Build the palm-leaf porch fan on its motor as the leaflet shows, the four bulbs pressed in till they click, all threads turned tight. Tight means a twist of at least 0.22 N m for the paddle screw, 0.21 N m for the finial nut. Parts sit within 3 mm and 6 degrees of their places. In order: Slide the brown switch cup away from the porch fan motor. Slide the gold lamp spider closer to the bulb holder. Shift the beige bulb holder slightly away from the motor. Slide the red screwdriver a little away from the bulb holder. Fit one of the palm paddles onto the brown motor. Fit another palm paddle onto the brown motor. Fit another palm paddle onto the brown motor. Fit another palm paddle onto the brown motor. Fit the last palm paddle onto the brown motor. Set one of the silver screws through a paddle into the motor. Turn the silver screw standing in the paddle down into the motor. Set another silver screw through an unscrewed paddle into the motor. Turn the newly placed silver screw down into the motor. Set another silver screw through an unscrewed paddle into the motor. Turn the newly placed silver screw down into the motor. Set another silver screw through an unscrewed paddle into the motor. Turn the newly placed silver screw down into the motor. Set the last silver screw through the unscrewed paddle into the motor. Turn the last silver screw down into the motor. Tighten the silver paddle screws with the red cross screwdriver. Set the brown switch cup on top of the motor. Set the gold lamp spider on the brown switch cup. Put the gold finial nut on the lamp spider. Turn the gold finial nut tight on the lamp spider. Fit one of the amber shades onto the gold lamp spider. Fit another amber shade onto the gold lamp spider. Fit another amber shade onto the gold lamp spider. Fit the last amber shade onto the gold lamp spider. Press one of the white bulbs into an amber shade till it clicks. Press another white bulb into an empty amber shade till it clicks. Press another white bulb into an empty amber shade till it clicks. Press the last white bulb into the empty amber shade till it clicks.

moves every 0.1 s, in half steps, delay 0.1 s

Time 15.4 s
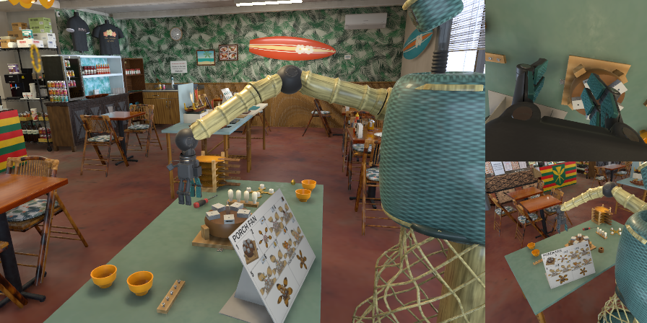C516 R440627574500600500534500594072e540519616

B549501526
B545501523
B539501522
B533501518
R501498501 B526501513
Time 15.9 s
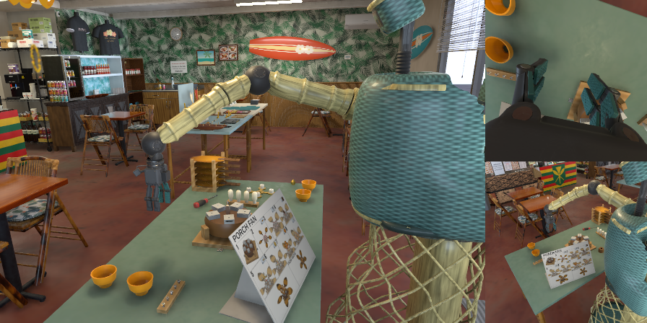C516 R415628562500600500526500597072e512519612

B519500509
B511500506
hold
hold
hold
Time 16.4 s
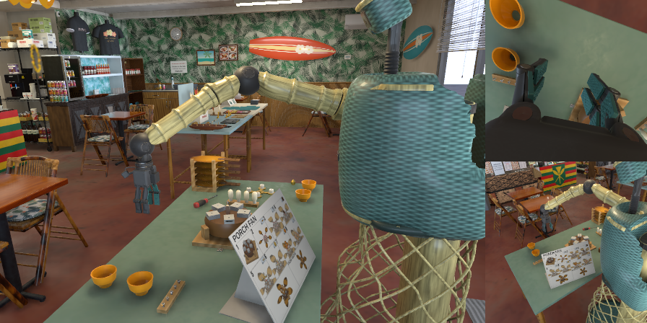C516 R410627559500600500524500597072e505519611

hold
hold
hold
hold
R506478511500500500474
